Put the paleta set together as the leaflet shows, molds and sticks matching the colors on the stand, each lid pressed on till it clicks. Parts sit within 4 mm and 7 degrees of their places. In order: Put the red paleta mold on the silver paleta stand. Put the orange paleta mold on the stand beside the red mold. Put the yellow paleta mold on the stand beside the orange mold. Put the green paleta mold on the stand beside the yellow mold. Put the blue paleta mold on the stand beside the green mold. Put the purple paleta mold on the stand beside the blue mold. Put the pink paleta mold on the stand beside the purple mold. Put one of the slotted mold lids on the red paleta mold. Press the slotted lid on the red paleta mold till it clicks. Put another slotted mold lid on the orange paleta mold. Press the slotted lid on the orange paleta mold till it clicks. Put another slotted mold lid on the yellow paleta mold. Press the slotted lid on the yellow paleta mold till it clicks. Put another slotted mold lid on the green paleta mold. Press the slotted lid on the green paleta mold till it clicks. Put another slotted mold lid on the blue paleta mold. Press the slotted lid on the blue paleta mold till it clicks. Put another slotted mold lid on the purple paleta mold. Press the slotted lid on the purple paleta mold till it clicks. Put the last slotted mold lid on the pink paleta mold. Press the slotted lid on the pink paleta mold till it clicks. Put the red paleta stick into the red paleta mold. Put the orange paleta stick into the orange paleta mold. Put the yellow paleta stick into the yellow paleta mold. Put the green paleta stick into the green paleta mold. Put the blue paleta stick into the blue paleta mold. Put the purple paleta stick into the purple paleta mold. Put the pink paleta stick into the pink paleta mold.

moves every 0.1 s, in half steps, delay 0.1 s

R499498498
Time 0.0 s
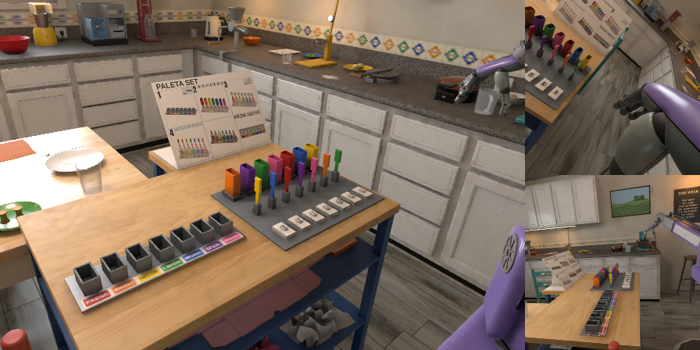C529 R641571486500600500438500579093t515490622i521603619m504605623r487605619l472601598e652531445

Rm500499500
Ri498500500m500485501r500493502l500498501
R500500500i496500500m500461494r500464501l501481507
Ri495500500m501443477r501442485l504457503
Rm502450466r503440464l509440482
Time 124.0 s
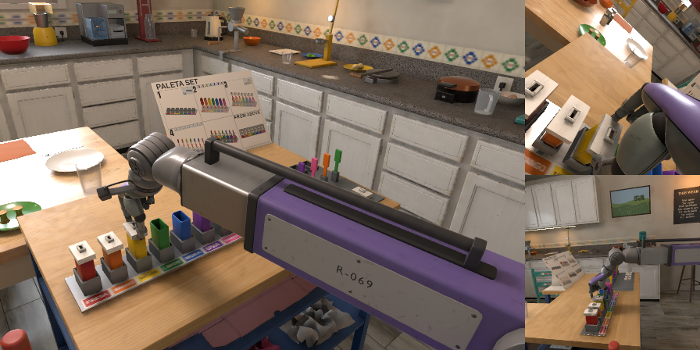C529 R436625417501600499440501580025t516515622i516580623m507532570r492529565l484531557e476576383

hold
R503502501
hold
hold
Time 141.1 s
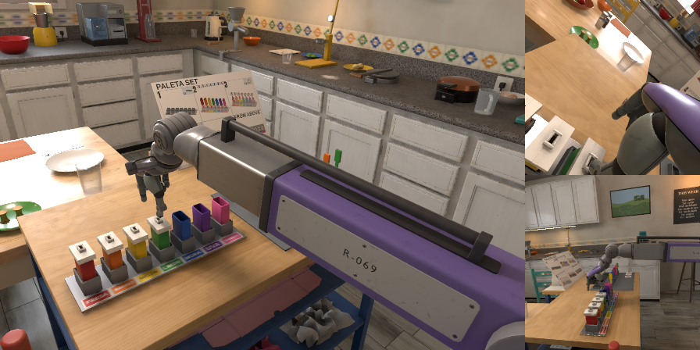C529 R441620432500600499436500577038t515509622i515587623m506536586r491532578l481532570e481572397

R503520501l501500500
R504520499
R503520501
Rt499499501
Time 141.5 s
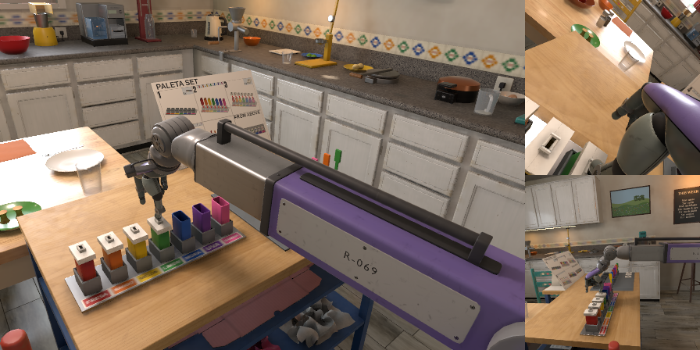C529 R440623433500600499435501576037t516510621i515587623m506536586r492532578l482532570e479574399

R500518500
Rt499498502
hold
R501504502
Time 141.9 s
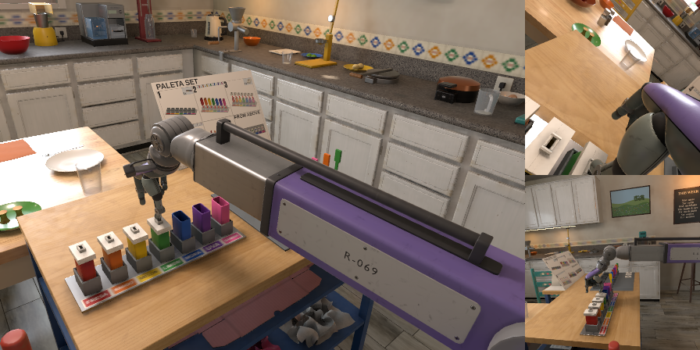C529 R440623433501600498436502576037t515509621i515587623m506536586r492532578l482532570e479574399

R503478501t499498501
R525462505t499498501
R563456512
R599474519t501498500i500503500
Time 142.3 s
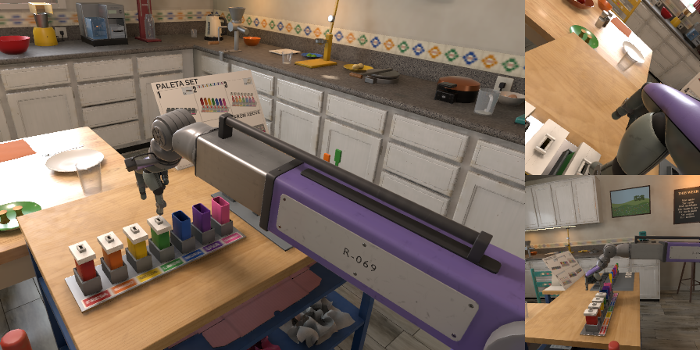C529 R442618434501600499436501576039t514507623i515587623m506536586r492532578l482532570e480571399

R617492526t501498499
R623506527
R623512527
R623514527
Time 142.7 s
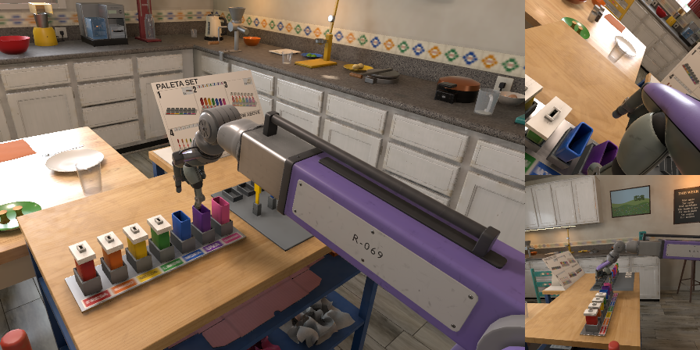C529 R464618439500600500435500576042t515506622i516590622m506536586r492532578l482532570e499570401

R622516530
R622518533
R619518537
R619518539
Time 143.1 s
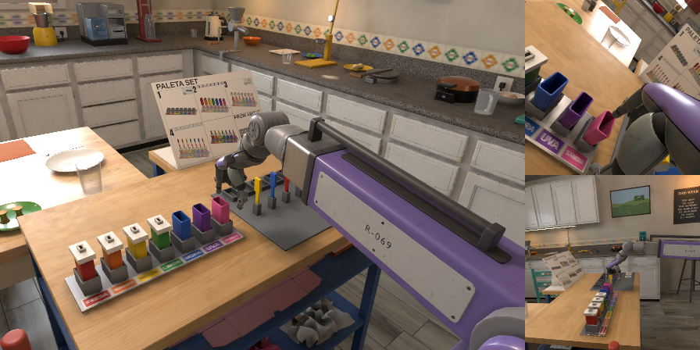C529 R490621446499600500435500576042t515506622i515590622m506536586r492532578l482532570e524573405

R616518542
R614518547
R612518551
R610518555
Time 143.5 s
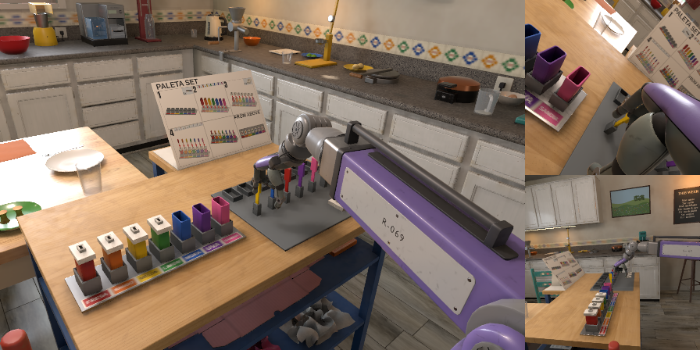C529 R509625453499600499435500576042t515506622i516590622m506536586r492532578l482532570e537576410

R609518558
R610518562
R606518564
R603520566
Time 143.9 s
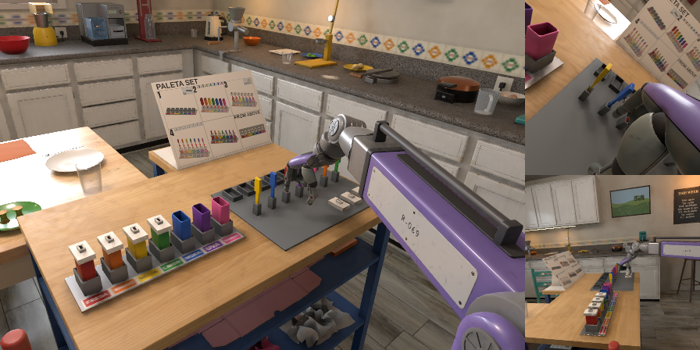C529 R532629466499600499435500576042t515506622i516590622m506536586r492532578l482532570e558579423

R601520568
R603524569
R601526568
R588532557
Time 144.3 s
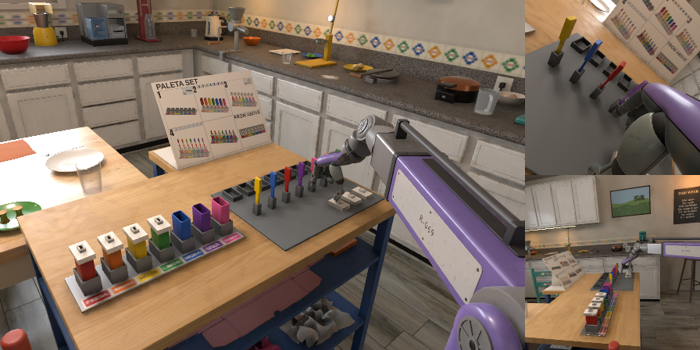C529 R549633478499600499435500576042t515506622i516590622m506536586r492532578l482532570e570582433

R566536543
R541530526
R519516511
hold
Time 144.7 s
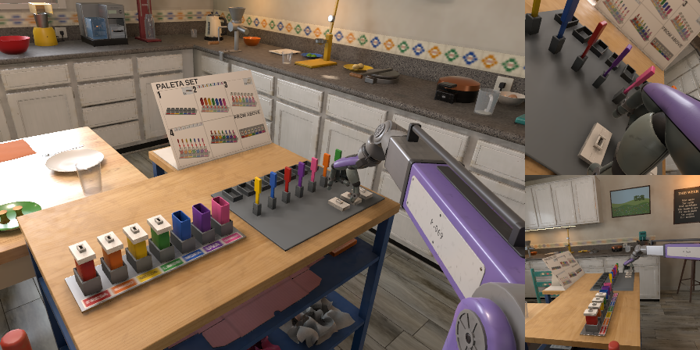C529 R561639486500600499435500576042t515506622i516590622m506536586r492532578l482532570e581587442

hold
hold
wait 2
R496498498
hold
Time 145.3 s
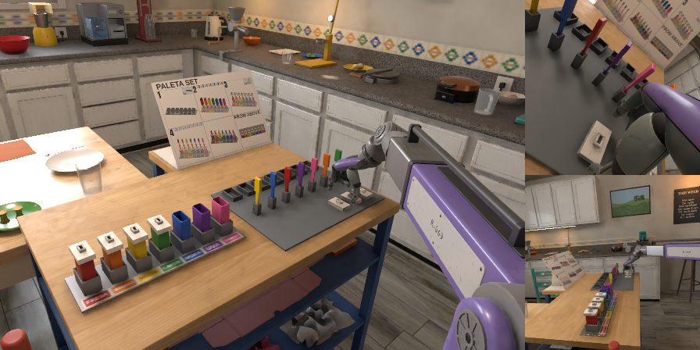C529 R561639486500600499435500576042t515506622i516590622m506536586r492532578l482532570e581588442

hold
hold
R501514502
R499532503t500501500i500498500
R499540503t500504500i500495501
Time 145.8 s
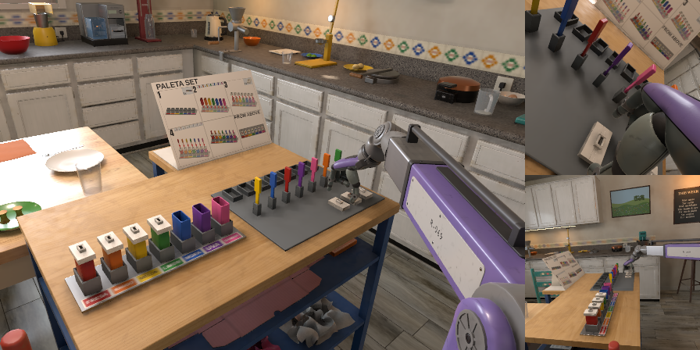C529 R561640486500600500435500576042t515506622i516590622m506536586r492532578l482532570e581589442

R498536501502500499500i500496500
R500524500i500495500
Rt500502500
Ri500495500
